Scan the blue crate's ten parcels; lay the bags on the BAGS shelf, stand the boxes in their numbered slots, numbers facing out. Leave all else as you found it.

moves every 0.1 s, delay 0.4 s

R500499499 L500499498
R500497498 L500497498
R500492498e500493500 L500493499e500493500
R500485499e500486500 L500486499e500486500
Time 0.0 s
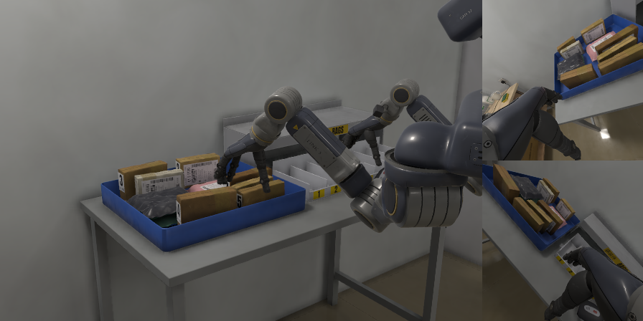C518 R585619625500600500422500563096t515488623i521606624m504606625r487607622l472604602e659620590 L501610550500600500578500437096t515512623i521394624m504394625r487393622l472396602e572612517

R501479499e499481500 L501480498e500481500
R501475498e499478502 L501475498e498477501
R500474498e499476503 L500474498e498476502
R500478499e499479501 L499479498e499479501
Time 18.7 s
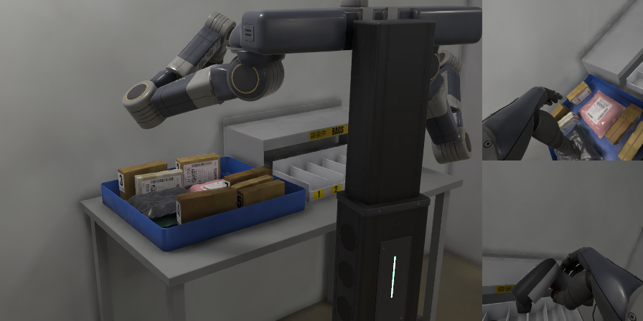C518 R624577705447574541496449586037t515518624i521570625m504570625r487570621l472567609e643603604 L478575642500600500536500407096t515512623i521394624m504394625r487393622l472396602e440566570

hold
hold
R495499499499498499500 L493506501499500502500t500496501i500504501m500504500r500504500l500503502
R488500499499497498500 L485513505499499504500t500489501i500512501m500512500r500512500l500509505
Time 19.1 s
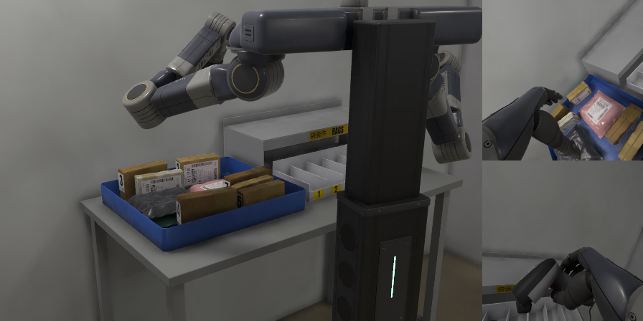C518 R624577705447574541495449586037t515518624i521570625m504570625r487570621l472567609e643603604 L478575642500600500536500407096t515512623i521394624m504394625r487393622l472396602e440566570

R477500500499495497500 L475522510498498506500i500513501m500512500r500512500
R467499500499492495500 L467531512497497508500t500487500i500511500m500512500r500512500l501509504
R461498498499491494500 L465536513497497509500t500488500i500511500m500512500r500512500l501510503
R459498496500491493500 L467538513497497509500t500487500i500511500m500512500r500512500l500510502e500508493
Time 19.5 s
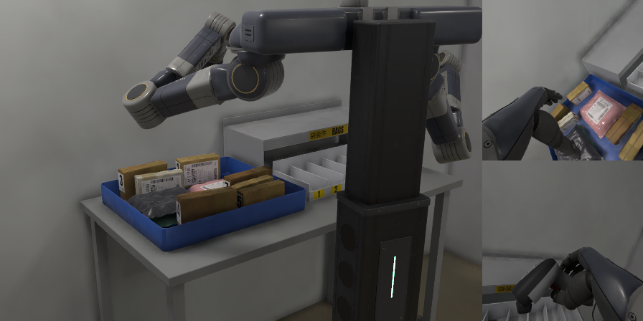C518 R623577705447575540494450586037t515518624i521570625m504570625r487570621l472567609e644603604 L477576642499600499536499407096t515511623i521395625m504395625r488394622l472396603e440566570

R459499494500490493500 L469540512497497508500t500494500i500510500m500511500r500511500l500507501e501508494
R459501492500490493500 L471542511498498506500t500495500i500504500m500505500r500505500l500505500e503511494
R460503490500490494500 L473544510498499506500t500497500i500503500m500504500r500503500l500505500e504513495
R461505488500490494500 L474546509498498506500t500496500e506514499
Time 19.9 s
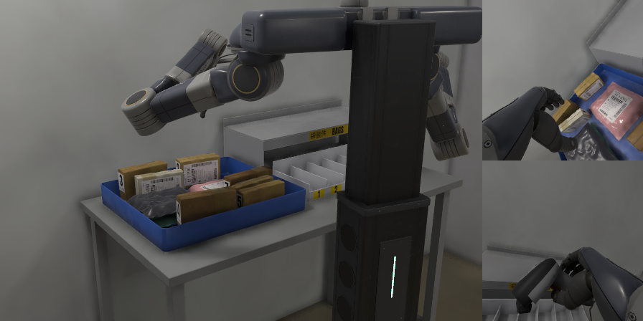C518 R610578705449579533482452586037t515518624i521570625m504570625r487570621l472567609e643602608 L463588647488599494539500408070t515496624i521412626m504411625r488410622l473408608e440570566

R464506487500491494500 L475546509498498506500t500499500i500502500m500501500e507513502
R468506487499492494500 L478544509498499506500t500491499i500506499m500503499r500501500e508512504
R477505489499494496500 L484535507499499504500t500497500i500502500m500501500e507509504
R486503492500496497500 L490523504500499503500t499500500i500499500m500499500
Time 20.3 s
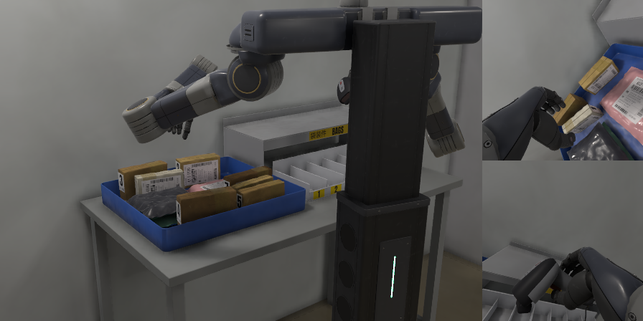C518 R592579702453584526464455582037t515518624i521570625m504570625r487570621l472567609e641600613 L450607653478597489542499409052t515488624i521420626m504420625r488420622l473418609e441575564

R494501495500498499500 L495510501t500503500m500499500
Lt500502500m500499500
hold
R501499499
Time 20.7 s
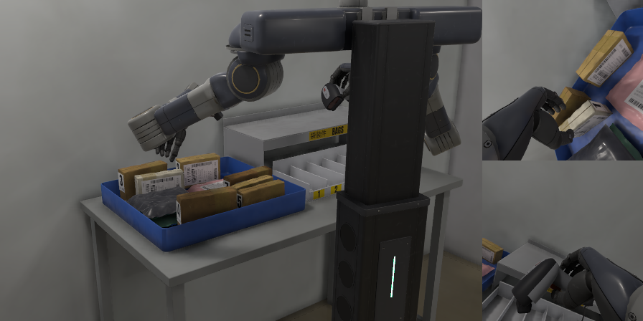C518 R578582697458588519451460577037t515518624i521570625m504570625r487570621l472567609e639600615 L440626657471594485545499411042t515481624i521425625m504423625r488421622l472420609e444579565

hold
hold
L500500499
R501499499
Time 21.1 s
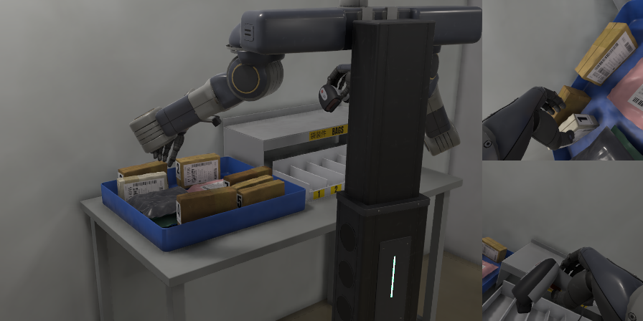C518 R577583696458589519449460576037t515518624i521570625m504570625r487570621l472567609e639600616 L439628657470594485545500411047t515484624i521422625m504422625r488421622l472420609e444580565

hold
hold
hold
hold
